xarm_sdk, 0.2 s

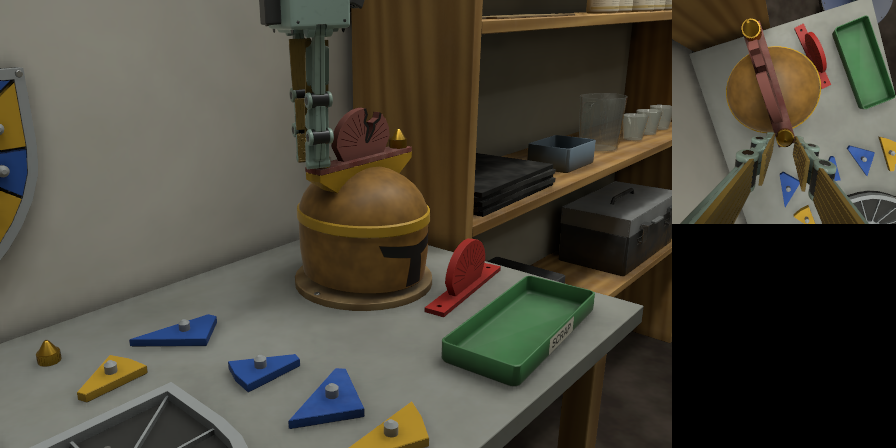R 708 633 237, 0 0 -100, -91 42 0, 33. Camera 49 1241 420, 68 -67 -32, -71 -71 -3
arm.set_servo_cartesian([708.3, 633.5, 236.8, -180.0, -0.2, -114.7])
arm.set_gripper_position(160)

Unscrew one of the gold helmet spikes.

arm.set_servo_cartesian([711.2, 630.7, 236.7, -179.9, 0.0, -135.2])
